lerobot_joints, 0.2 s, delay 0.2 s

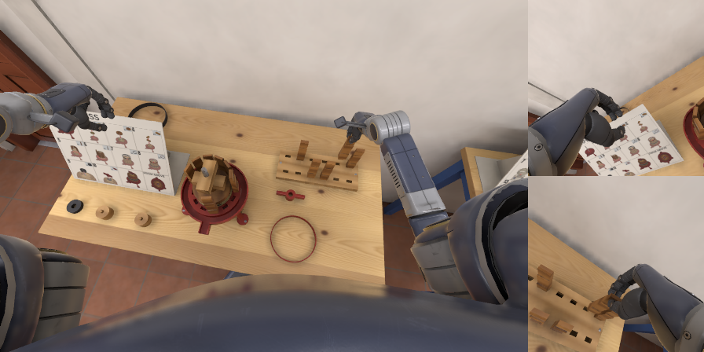R joints 77 31 -82 91 16 -61 24, 504 -336 204, 0 0 -100, 96 -26 0, 5, tips 15 36 124, 24 55 126, 7 56 126, -10 41 57, -21 41 52. L joints 91 77 -89 111 71 -49 10, 473 340 408, 17 -3 -98, -96 20 -17, 17, tips 15 -31 124, 23 -62 126, 7 -63 125, -10 -40 66, -21 -40 59. Torso joints 805. Base. Head -5 65. Camera 93 -5 844, 42 -4 -91, -9 -100 0
{"right_j1.pos": 77.5, "right_j2.pos": 30.6, "right_j3.pos": -81.5, "right_j4.pos": 91.3, "right_j5.pos": 16.0, "right_j6.pos": -60.9, "right_j7.pos": 24.3, "right_grip.pos": 5, "right_thumb_x.pos": 15.0, "right_thumb_y.pos": 36.1, "right_thumb_z.pos": 124.2, "right_index_x.pos": 23.8, "right_index_y.pos": 55.4, "right_index_z.pos": 125.5, "right_middle_x.pos": 6.6, "right_middle_y.pos": 56.1, "right_middle_z.pos": 125.5, "right_ring_x.pos": -10.1, "right_ring_y.pos": 41.1, "right_ring_z.pos": 56.9, "right_little_x.pos": -21.4, "right_little_y.pos": 40.7, "right_little_z.pos": 51.9, "left_j1.pos": 91.2, "left_j2.pos": 77.1, "left_j3.pos": -88.7, "left_j4.pos": 111.3, "left_j5.pos": 71.0, "left_j6.pos": -49.1, "left_j7.pos": 9.8, "left_grip.pos": 18, "left_thumb_x.pos": 14.9, "left_thumb_y.pos": -30.7, "left_thumb_z.pos": 124.0, "left_index_x.pos": 23.1, "left_index_y.pos": -62.5, "left_index_z.pos": 125.7, "left_middle_x.pos": 6.8, "left_middle_y.pos": -63.0, "left_middle_z.pos": 125.5, "left_ring_x.pos": -9.7, "left_ring_y.pos": -40.3, "left_ring_z.pos": 65.9, "left_little_x.pos": -21.0, "left_little_y.pos": -39.6, "left_little_z.pos": 59.2, "t1.pos": 805.3, "forward.pos": 0.0, "left.pos": 0.0, "turn_left.pos": 0.0, "pan.pos": -5.1, "tilt.pos": 65.0}

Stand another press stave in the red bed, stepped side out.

{"right_j1.pos": 73.5, "right_j2.pos": 37.2, "right_j3.pos": -77.0, "right_j4.pos": 105.2, "right_j5.pos": 21.7, "right_j6.pos": -76.6, "right_j7.pos": 27.1, "right_grip.pos": 0, "right_thumb_x.pos": 17.0, "right_thumb_y.pos": 55.4, "right_thumb_z.pos": 116.7, "right_index_x.pos": 21.5, "right_index_y.pos": 44.9, "right_index_z.pos": 121.5, "right_middle_x.pos": 5.2, "right_middle_y.pos": 46.3, "right_middle_z.pos": 120.2, "right_ring_x.pos": -10.1, "right_ring_y.pos": 43.1, "right_ring_z.pos": 55.9, "right_little_x.pos": -21.4, "right_little_y.pos": 41.7, "right_little_z.pos": 50.9, "left_j1.pos": 91.2, "left_j2.pos": 77.1, "left_j3.pos": -88.8, "left_j4.pos": 111.3, "left_j5.pos": 71.0, "left_j6.pos": -49.1, "left_j7.pos": 9.8, "left_grip.pos": 18, "left_thumb_x.pos": 14.8, "left_thumb_y.pos": -30.5, "left_thumb_z.pos": 124.1, "left_index_x.pos": 23.1, "left_index_y.pos": -62.5, "left_index_z.pos": 125.7, "left_middle_x.pos": 6.8, "left_middle_y.pos": -63.1, "left_middle_z.pos": 125.5, "left_ring_x.pos": -9.8, "left_ring_y.pos": -40.2, "left_ring_z.pos": 65.7, "left_little_x.pos": -20.8, "left_little_y.pos": -39.6, "left_little_z.pos": 59.2, "t1.pos": 805.6, "forward.pos": 0.0, "left.pos": -0.1, "turn_left.pos": 0.0, "pan.pos": -5.1, "tilt.pos": 65.0}
